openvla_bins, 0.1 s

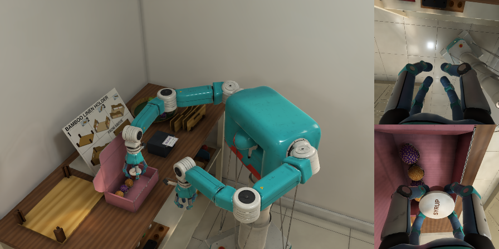R -239 230 1609, -1 88 47, 36 44 -82, 42, tips 0 -27 123, 28 0 123, 0 28 123, -28 0 123. L -5 340 1485, 2 80 60, -43 -54 73, 26, tips 0 20 123, 19 0 123, 0 -19 123, -19 0 123. Base. Camera 1261, -2 -80 -60

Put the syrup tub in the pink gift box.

128 136 132 128 128 128 54 128 128 128 128 128 128 128 128 128 128 128 128 128 128 128 128 128 128 53 128 128 128 128 128 128 128 128 128 128 128 128 128 128 128
